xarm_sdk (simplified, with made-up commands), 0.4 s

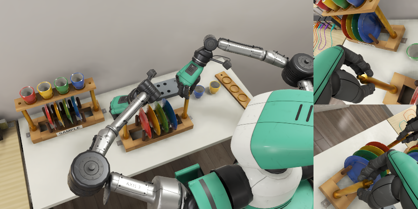R 480 15 1029, 0 0 -100, -35 94 0, 9, tips 15 34 124, 24 58 126, 6 59 125, -10 40 61, -21 40 55. L 478 285 1025, -1 0 -100, -62 -79 1, 10, tips 16 -35 125, 24 -60 125, 6 -60 125, -9 -40 61, -21 -40 55. Base. Camera -158 435 1946, 55 -25 -80, -39 -92 2
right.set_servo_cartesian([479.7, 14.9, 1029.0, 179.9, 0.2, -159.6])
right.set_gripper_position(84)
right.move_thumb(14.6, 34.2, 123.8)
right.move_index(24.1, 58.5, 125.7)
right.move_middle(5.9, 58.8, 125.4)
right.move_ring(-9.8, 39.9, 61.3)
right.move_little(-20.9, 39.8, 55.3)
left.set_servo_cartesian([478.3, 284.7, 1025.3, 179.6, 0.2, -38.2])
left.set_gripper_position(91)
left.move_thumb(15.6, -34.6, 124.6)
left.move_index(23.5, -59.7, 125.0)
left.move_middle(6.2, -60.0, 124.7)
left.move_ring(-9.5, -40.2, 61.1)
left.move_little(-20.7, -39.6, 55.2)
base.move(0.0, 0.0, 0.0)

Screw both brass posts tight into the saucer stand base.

right.set_servo_cartesian([478.6, 13.7, 1029.9, 179.5, 0.4, -202.9])
right.set_gripper_position(0)
right.move_thumb(16.1, 44.9, 120.4)
right.move_index(22.4, 51.1, 123.6)
right.move_middle(5.7, 52.4, 122.6)
right.move_ring(-9.7, 40.8, 57.6)
right.move_little(-21.3, 40.9, 52.1)
left.set_servo_cartesian([477.2, 285.4, 1024.9, 179.2, -0.1, -86.1])
left.set_gripper_position(0)
left.move_thumb(15.4, -48.0, 120.5)
left.move_index(22.6, -54.3, 123.1)
left.move_middle(6.2, -55.7, 123.1)
left.move_ring(-9.5, -40.2, 57.4)
left.move_little(-21.0, -40.7, 52.6)
base.move(0.1, -0.1, 0.0)
